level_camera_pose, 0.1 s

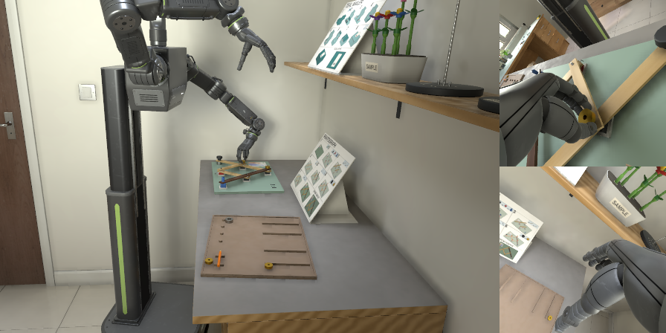R 20 75 1236, 0 100 0, 100 0 -10, 81, tips 13 -10 103, 18 89 104, 3 90 105, -11 90 102, -24 88 86. L -19 594 1984, 0 100 0, 64 0 77, 17, tips 13 -24 104, 20 -53 105, 4 -55 105, -9 -36 47, -18 -35 43. Base. Camera 657, 1 30 95, 100 -3 0
R505519559500600500600500490081t500500500i500500500m500500500r500500500l500500500 L495649746500600500564500577017t500500500i500500500m500500500r500500500l500500500 B500500500

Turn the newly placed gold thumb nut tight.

L495648746500600500552500585018t500501500i500499500m500499500
